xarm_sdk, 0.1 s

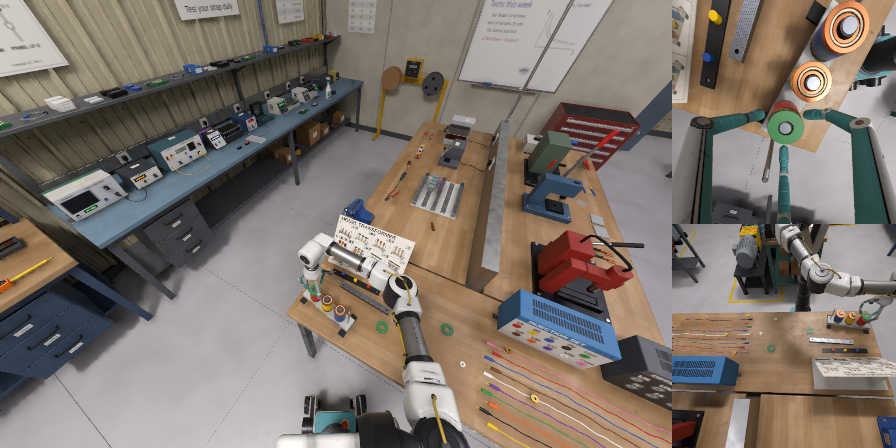R 576 88 126, 0 0 -100, -76 64 0, 67, tips 0 -40 199, 34 20 199, -34 20 200. Base. Camera 59 -5 1137, 68 -1 -73, -2 -100 0
arm.set_servo_cartesian([576.1, 88.1, 125.6, -180.0, 0.1, -130.1])
arm.set_gripper_position(324)
arm.move_thumb(0.0, -39.9, 199.4)
arm.move_index(34.3, 20.0, 199.2)
arm.move_middle(-34.5, 19.7, 199.6)
base.move(0.0, 0.0, 0.0)

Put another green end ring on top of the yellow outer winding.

arm.set_servo_cartesian([574.2, 79.7, 138.8, -180.0, 0.1, -130.1])
arm.set_gripper_position(338)
arm.move_thumb(0.0, -41.1, 199.4)
arm.move_index(35.5, 20.5, 199.2)
arm.move_middle(-35.7, 20.5, 199.6)
base.move(0.0, 0.1, 0.0)
